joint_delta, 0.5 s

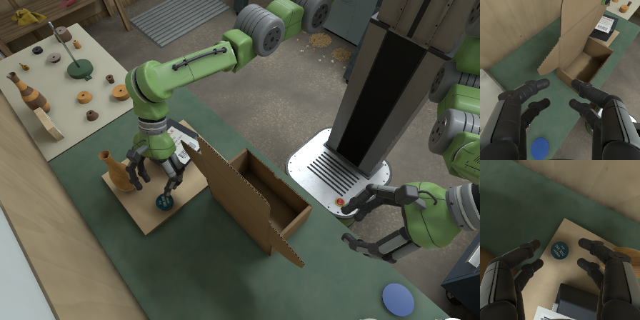R joints 0 50 34 19 44 -93 85, 794 -133 966, 42 27 -87, 53 -85 -1, 58, tips 18 -37 147, 18 37 147, -18 37 147, -18 -37 147. L joints 25 15 70 54 113 -157 111, 593 261 1111, 43 -51 -75, -77 -64 0, 32, tips 18 24 146, 18 -24 146, -18 -24 146, -18 24 146. Torso joints 655. Base. Camera 828 266 1610, -31 -41 -86, -75 66 -5

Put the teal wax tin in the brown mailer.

R490579345481461618422501t500500500i500500500m500500500r500500500 L500499501500500500500501t500500500i500500500m500500500r500500500 B500500500
